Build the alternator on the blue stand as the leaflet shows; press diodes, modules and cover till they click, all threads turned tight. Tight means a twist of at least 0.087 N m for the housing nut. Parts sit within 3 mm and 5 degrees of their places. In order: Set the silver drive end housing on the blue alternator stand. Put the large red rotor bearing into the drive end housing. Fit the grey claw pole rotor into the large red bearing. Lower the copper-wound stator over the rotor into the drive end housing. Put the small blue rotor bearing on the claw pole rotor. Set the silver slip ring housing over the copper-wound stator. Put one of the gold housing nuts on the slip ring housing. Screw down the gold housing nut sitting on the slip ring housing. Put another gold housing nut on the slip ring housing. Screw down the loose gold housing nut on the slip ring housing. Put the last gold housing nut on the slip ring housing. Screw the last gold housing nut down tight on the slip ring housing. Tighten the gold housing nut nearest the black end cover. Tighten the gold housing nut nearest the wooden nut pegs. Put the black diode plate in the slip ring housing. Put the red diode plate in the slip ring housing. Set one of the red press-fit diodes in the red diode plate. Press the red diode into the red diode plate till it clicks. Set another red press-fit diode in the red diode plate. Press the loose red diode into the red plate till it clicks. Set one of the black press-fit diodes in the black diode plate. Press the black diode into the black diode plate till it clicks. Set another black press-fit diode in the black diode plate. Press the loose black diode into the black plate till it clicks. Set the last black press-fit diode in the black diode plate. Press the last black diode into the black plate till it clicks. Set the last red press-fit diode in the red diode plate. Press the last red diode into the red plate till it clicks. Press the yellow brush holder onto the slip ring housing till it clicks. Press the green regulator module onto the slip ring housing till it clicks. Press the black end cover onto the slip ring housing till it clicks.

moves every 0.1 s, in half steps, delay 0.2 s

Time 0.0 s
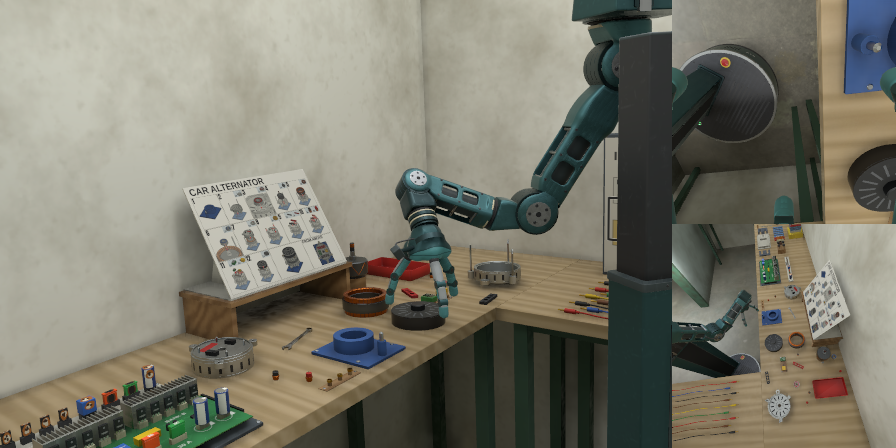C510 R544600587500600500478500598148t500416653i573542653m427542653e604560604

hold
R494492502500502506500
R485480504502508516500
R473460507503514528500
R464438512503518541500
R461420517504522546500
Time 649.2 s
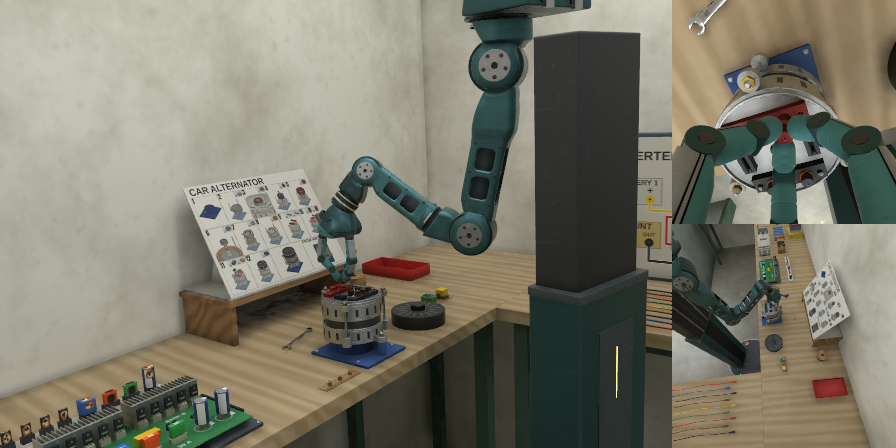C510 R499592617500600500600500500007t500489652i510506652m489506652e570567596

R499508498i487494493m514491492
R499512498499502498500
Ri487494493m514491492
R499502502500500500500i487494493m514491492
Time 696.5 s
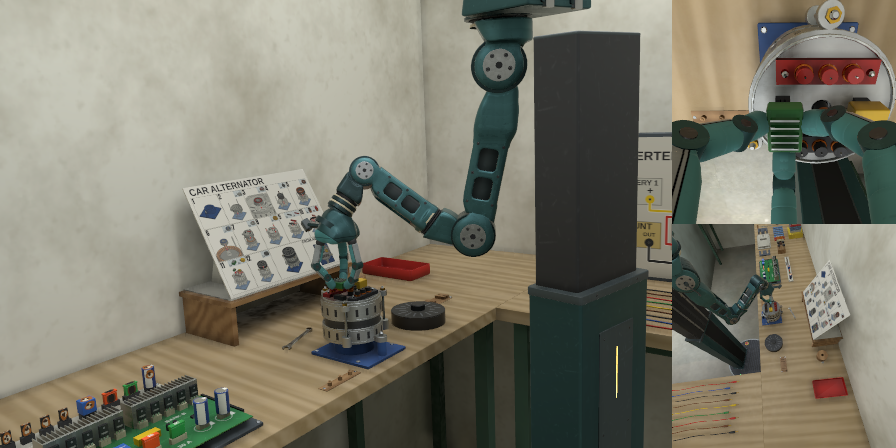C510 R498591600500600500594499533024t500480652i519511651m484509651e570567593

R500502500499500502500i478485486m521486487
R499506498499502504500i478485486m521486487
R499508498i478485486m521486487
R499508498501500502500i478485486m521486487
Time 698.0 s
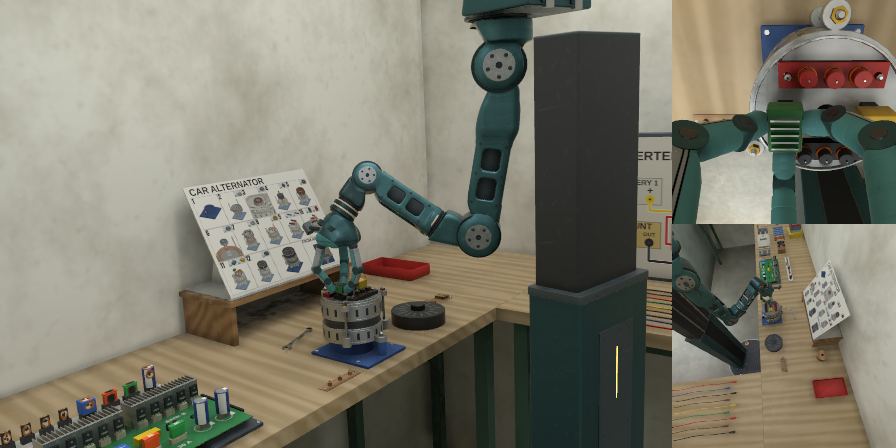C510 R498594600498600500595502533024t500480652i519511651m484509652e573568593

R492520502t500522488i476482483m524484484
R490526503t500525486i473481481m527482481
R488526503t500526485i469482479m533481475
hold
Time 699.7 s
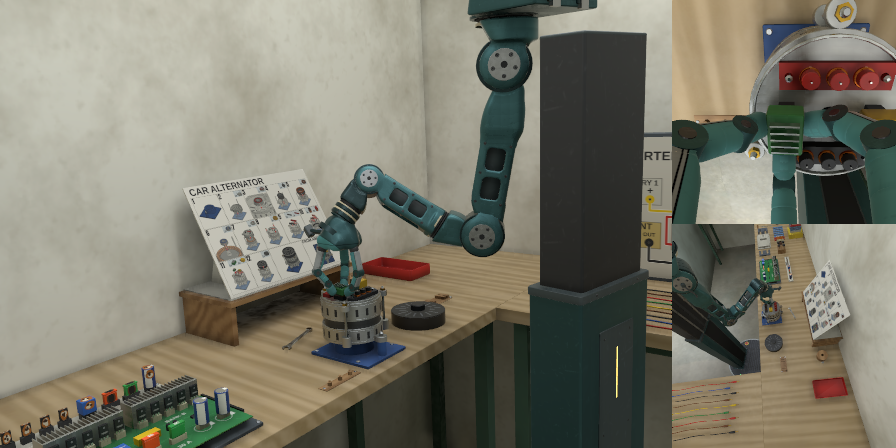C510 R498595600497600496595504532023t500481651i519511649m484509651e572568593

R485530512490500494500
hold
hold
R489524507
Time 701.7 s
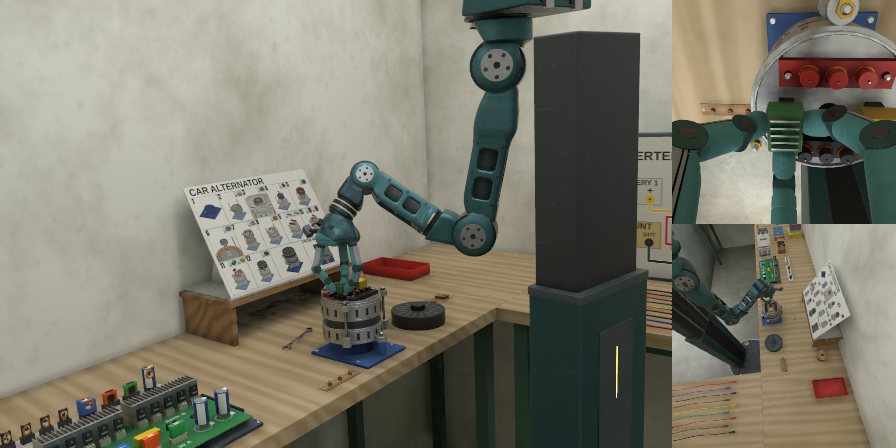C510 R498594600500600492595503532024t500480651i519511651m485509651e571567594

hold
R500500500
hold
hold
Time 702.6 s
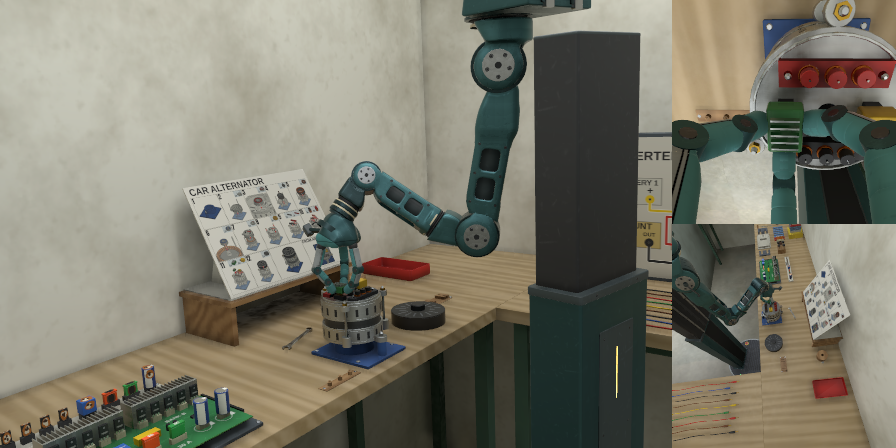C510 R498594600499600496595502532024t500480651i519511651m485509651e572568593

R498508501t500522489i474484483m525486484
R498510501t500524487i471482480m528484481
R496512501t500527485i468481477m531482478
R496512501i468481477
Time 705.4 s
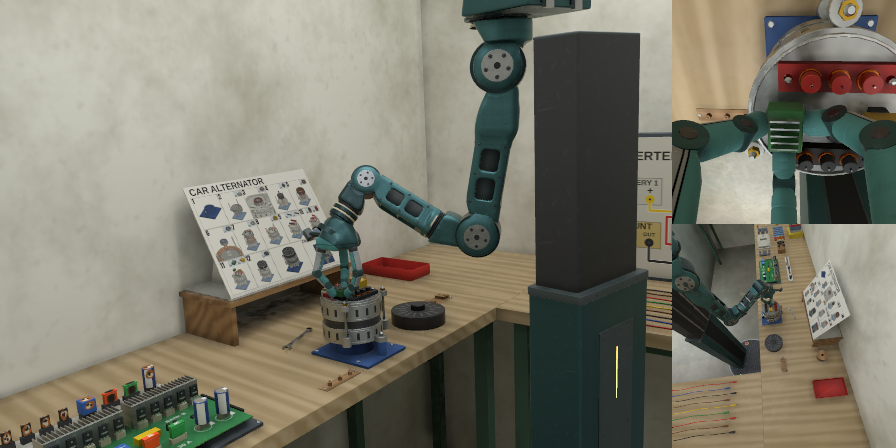C510 R498596600499600492595503532023t500480651i519511650m485509651e573568594

Rt500514493i483490491m517490490
Rt500501500i499500500m500500501
Rt500499500i501500500m499500500
Rt500499500i501501500m499501500
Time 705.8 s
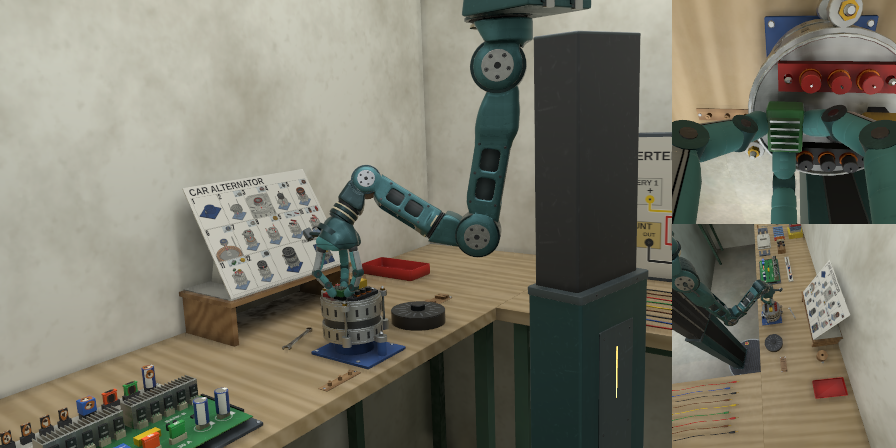C510 R498596600499600492595503532024t500479652i520511651m484509652e573568594

R500492500t500499499i501501500m499501499
R500478500t500498499i502501500m498501499
R500464500504500499500t500498499
R499456498510500499500t500498500
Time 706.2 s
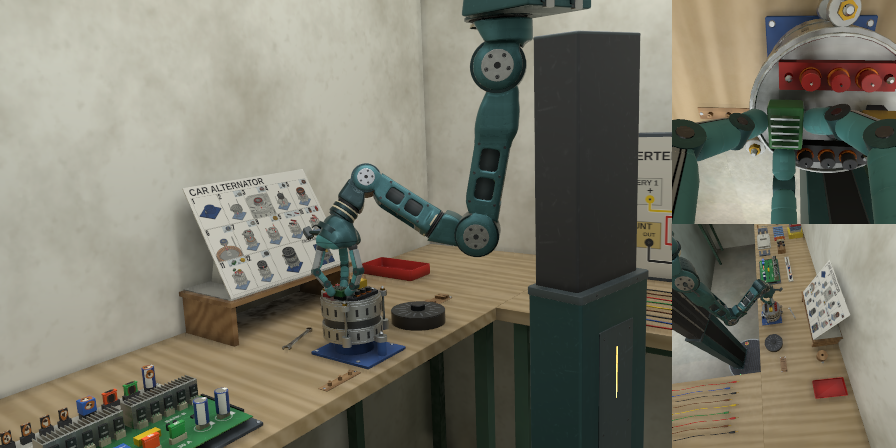C510 R498594600499600492595503532029t500477651i522513651m482510651e572567594

R499456498510500499500t500498501m496502501
R499464498508500500500t500498501i500500501m496502501
R500480500t500498501m496502501
Ri501500501
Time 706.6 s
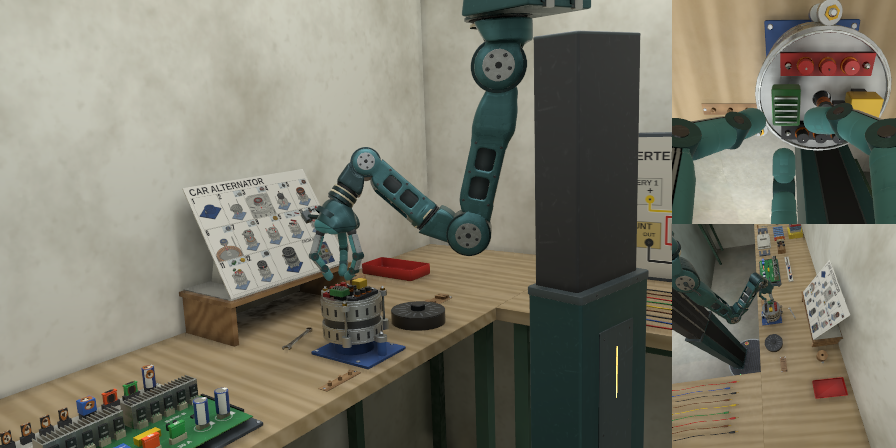C510 R498585600499600499595501533034t500475652i523513651m479512652e567567594

hold
Rt500499500
R503498503t500497500i503502500m497502500
R511490516502502499500t500495500i504502500m496503500
R520486536
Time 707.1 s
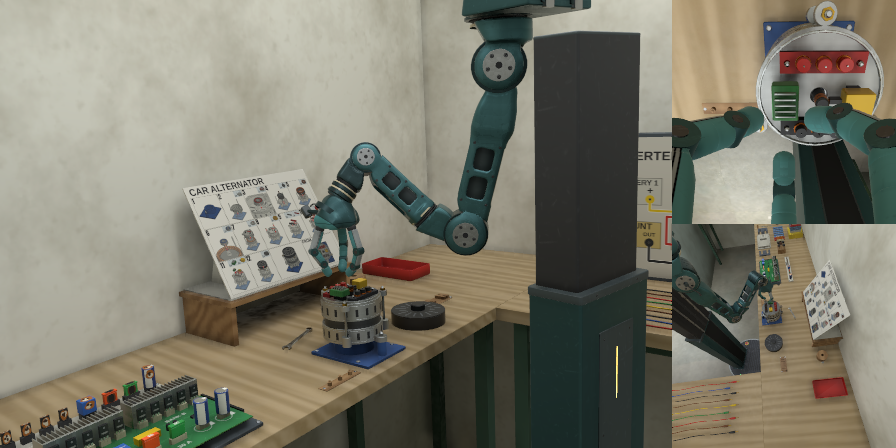C510 R498584600499600499595501533037t500473652i523513652m477513652e566566594

R540500564500504500500
R557520588499504498500
R569534595499504498500
R573542592500506500500
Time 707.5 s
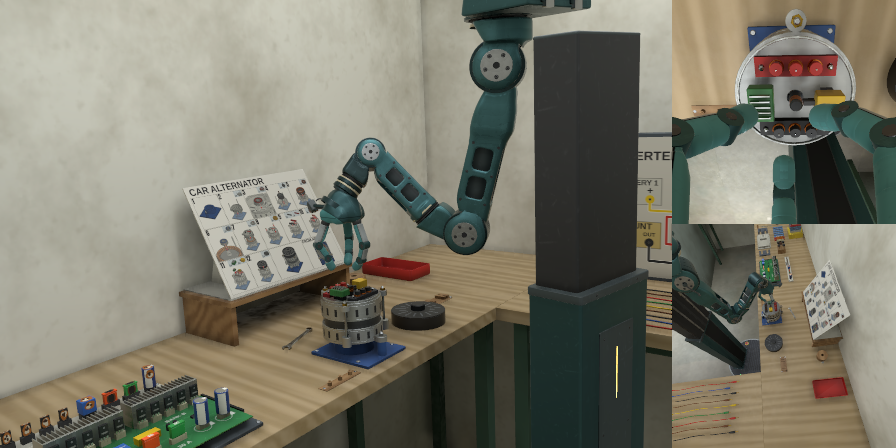C510 R505583610499600500595501530046t500469652i527515652m473515652e570567597

R575548585
R576550583502504499500
R579552578501506498500
R581554576501506498500
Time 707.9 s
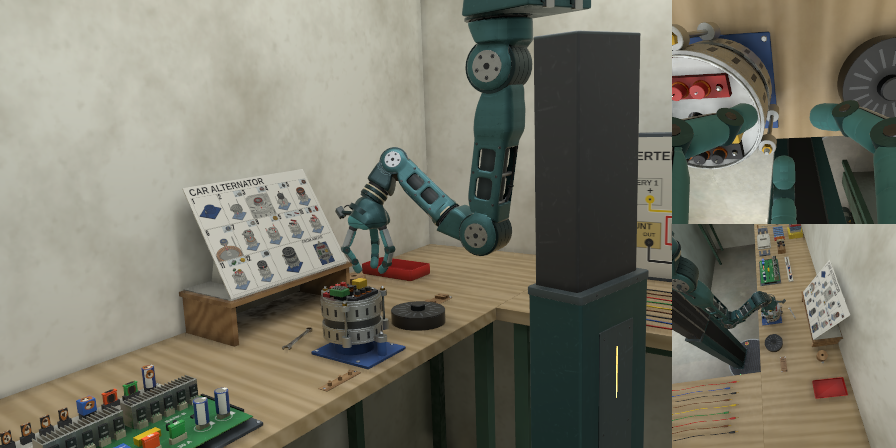C510 R520592630499600499596501527046t500469652i527516652m473516652e579568595

R581554569502504499500
R577550562502504499500
R560540544501504498500
R539526529
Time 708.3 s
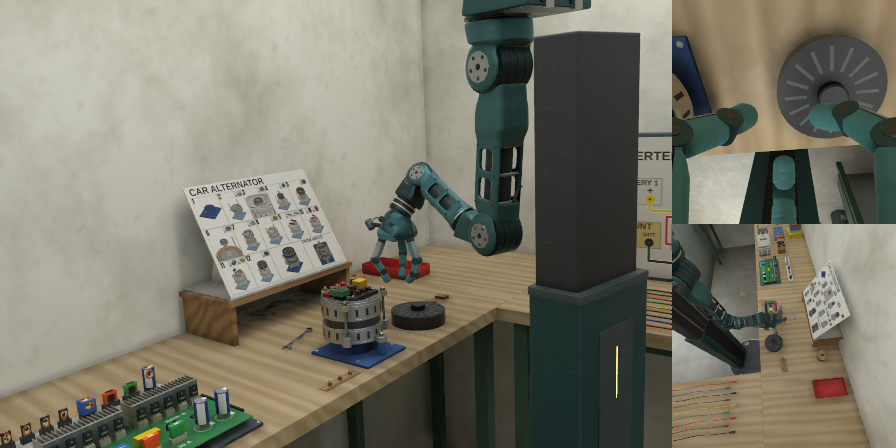C510 R538604646499600499597501523046t500469652i527516652m473516652e582568594

R518514514
R505504505
hold
hold
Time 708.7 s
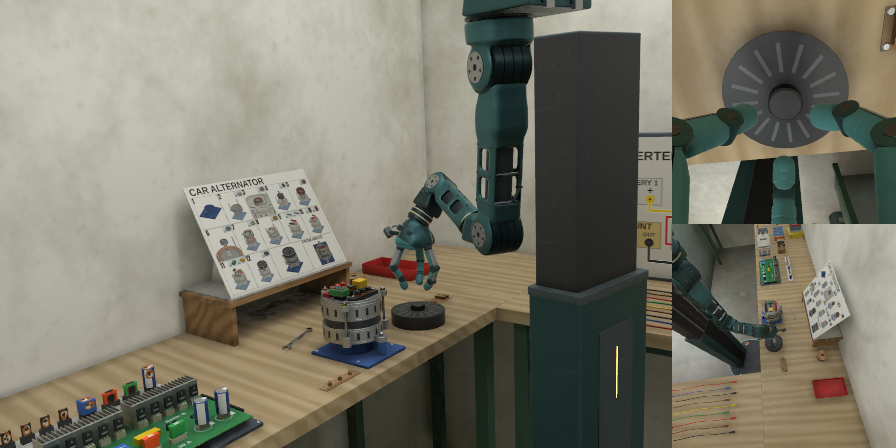C510 R545609651500600499598500522046t500469652i527516652m473516652e583568595

R498516501
R498532501
R500540500
R500540500502502499500
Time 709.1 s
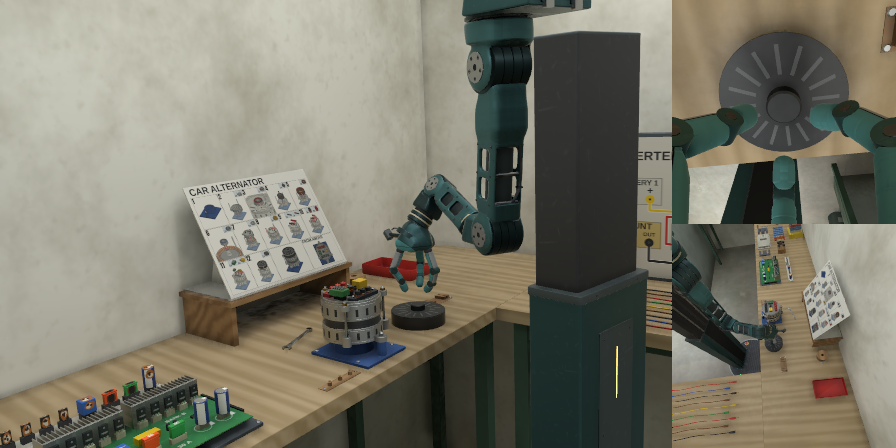C510 R545612651500600500598500522046t500469652i527516652m473516652e583568594

R500534500
R500526500
R500522500
R500520500
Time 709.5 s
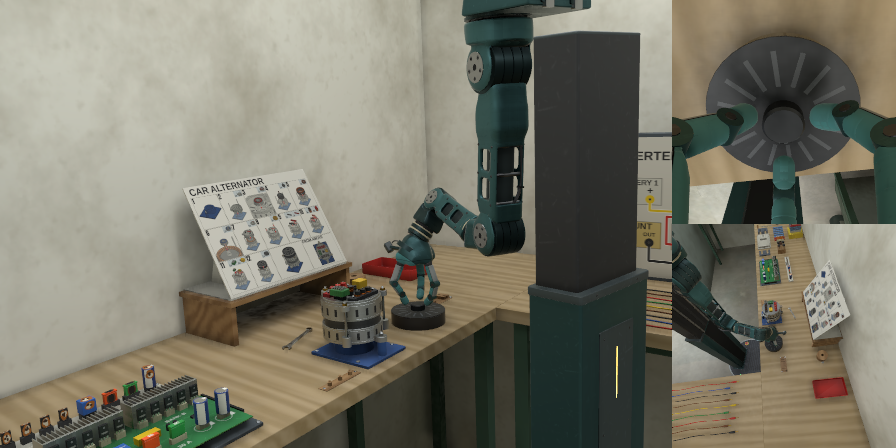C510 R545620652501600500598499521046t500469652i527516652m473516652e583568593

R500512500
hold
hold
Rt500504500i496498500m504498500
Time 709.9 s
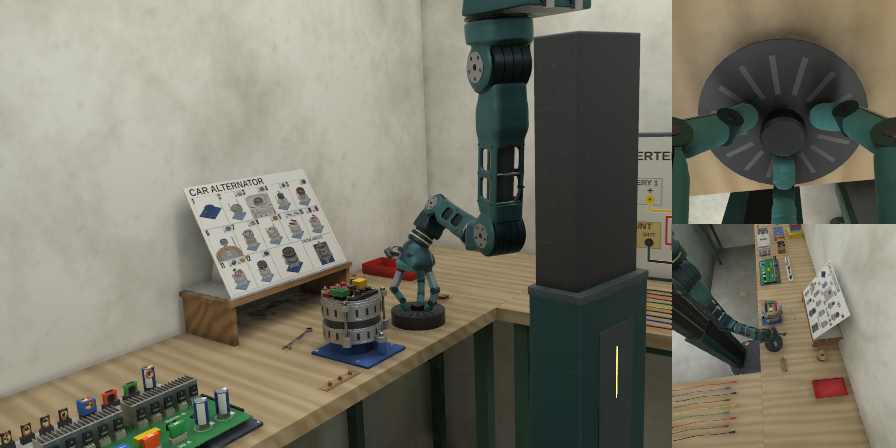C510 R545623652500600500598499521046t500469652i527516652m473516652e583568593

hold
Rt500505500
Rt500505500i496498500m504498500
Rt500505500i496498500m504498500
Rt500505500
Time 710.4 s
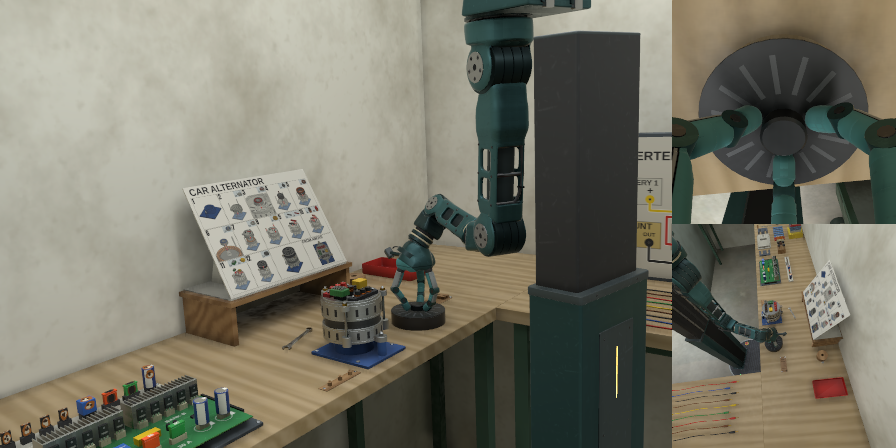C510 R545623652500600500598500521037t500473652i523513652m477513652e583568593

Rt500501500i501500500m504498500
Rt500511496i486492494m513492494
Rt500522488i472484483m527484483
Rt500527485i467481477m531482477
R500494500t500521489i473485483m526485483
R500478500
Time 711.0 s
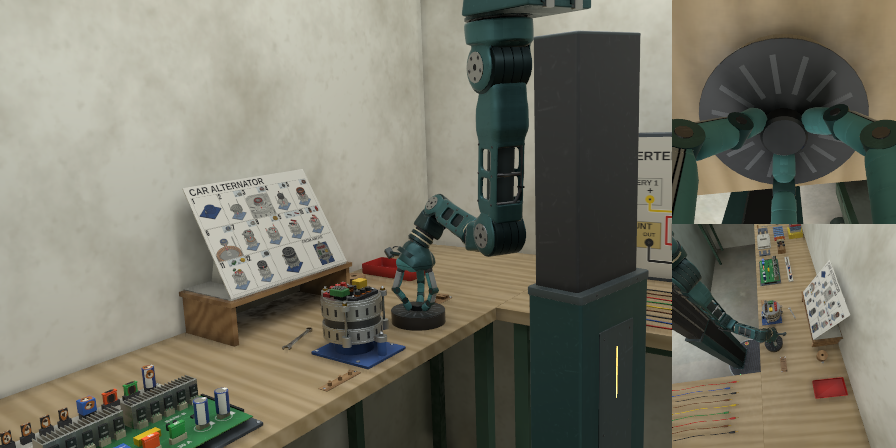C510 R545623652500600500598500521030t500477652i520512652m480511652e583568593

R498456499t500522489i472484483m526485484
R493434498i472484482m527485483
R485416492t500524487i470482480m529484481
R474404482t500527485i467481476m532482477
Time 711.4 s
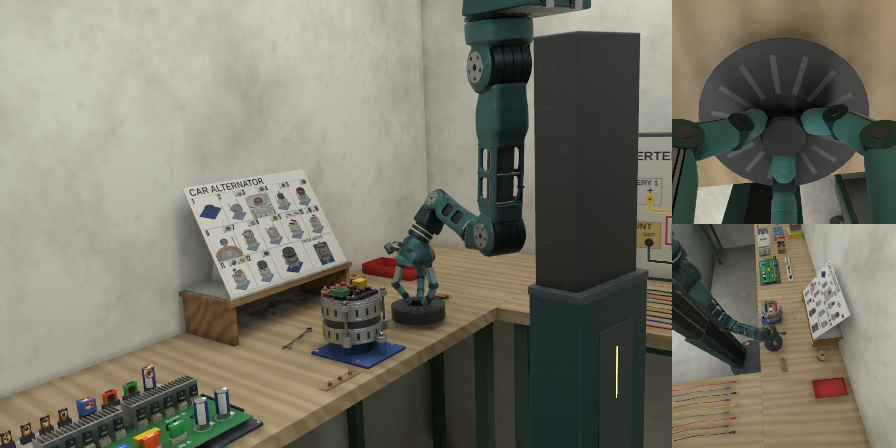C510 R545616651500600501598499521029t500477652i520512652m481511651e583568593

R463402471t500529483i464479473m534480474
R450408462
R439420452
R431434444
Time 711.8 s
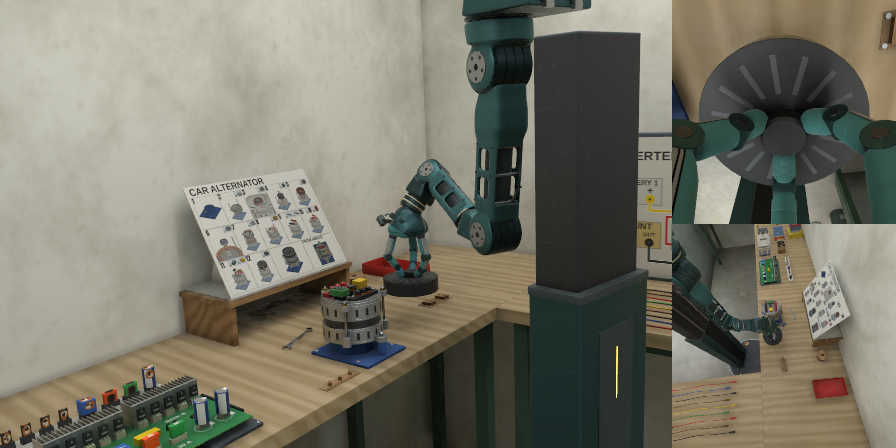C510 R538595646501600501598499521029t500477651i520512651m481511651e580568598

R426448435
R426458427
R427470420
R427484416
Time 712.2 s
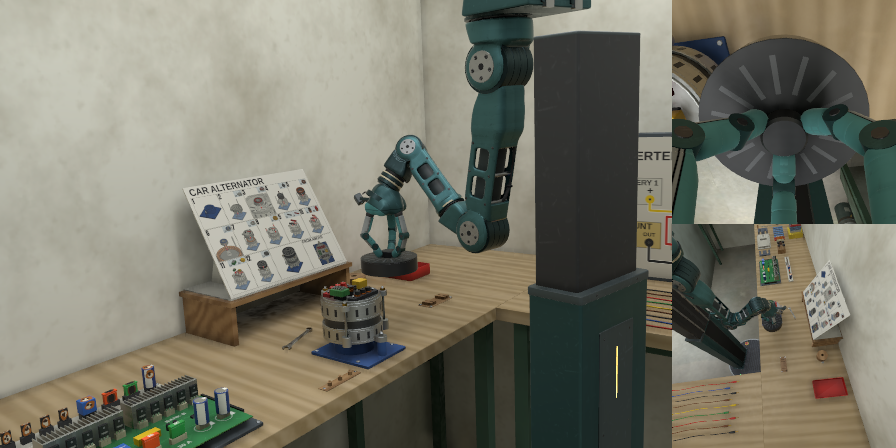C510 R523582633501600501598499521029t500478651i520512651m481511651e573567601

R431498415499498502500
R441514421
R456524437
R475530461
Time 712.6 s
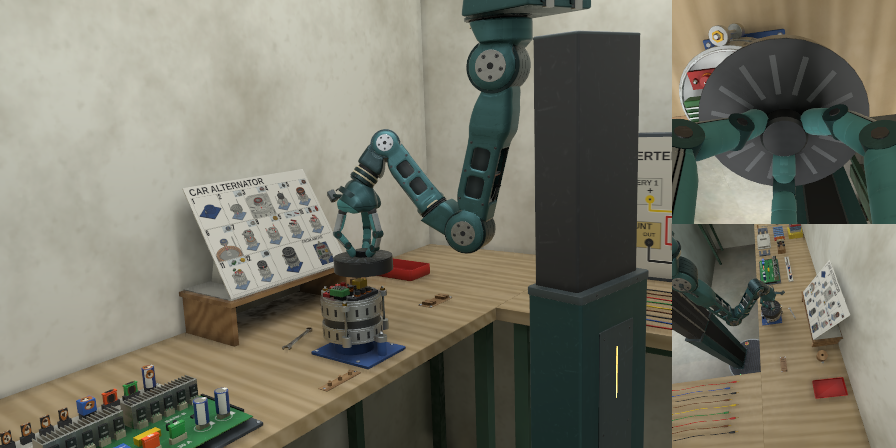C510 R508579615501600501598499522029t500478651i520512651m481511651e568567597

R489526484
hold
R500502500
hold
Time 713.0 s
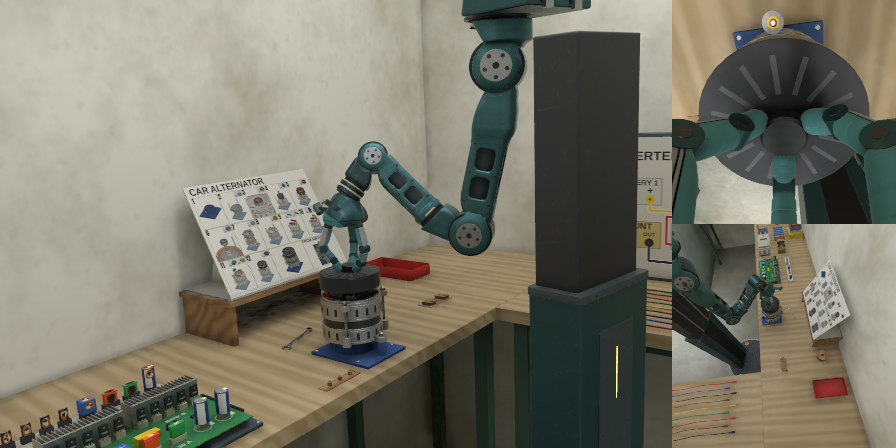C510 R503585608500600500598500522029t500478651i520512651m481511651e570567595

hold
R500506500
R502512499
R502512499
